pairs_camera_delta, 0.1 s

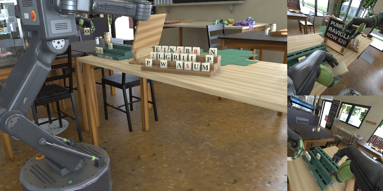R -197 -466 1699, -18 71 68, 29 -62 73, 30, tips 15 24 124, 23 69 125, 6 69 125, -10 40 66, -21 39 59. L -369 -423 1780, 21 84 -51, -97 11 -22, 31, tips 14 -22 125, 24 -68 125, 6 -68 125, -10 -43 56, -22 -41 51. Base. Camera 1127, -4 -95 -32

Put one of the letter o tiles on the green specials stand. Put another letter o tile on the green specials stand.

R: position x=-1 y=-11 z=+12 rotation rx=+2.2 ry=-4.8 rz=-3.4 grip=+1 thumb thumb_x=+0 thumb_y=+0 thumb_z=+0 index index_x=+0 index_y=+0 index_z=+0 middle middle_x=+0 middle_y=+1 middle_z=+0 ring ring_x=+0 ring_y=+0 ring_z=+0 little little_x=+0 little_y=+0 little_z=+0 | L: position x=+51 y=-19 z=+8 rotation rx=-2.9 ry=+6.4 rz=-1.3 grip=-15 thumb thumb_x=+1 thumb_y=-19 thumb_z=-4 index index_x=-1 index_y=+9 index_z=-2 middle middle_x=+0 middle_y=+9 middle_z=-3 ring ring_x=+0 ring_y=+1 ring_z=+0 little little_x=+1 little_y=+0 little_z=+1 | base forward=+0 left=+0 turn_left=+0.0
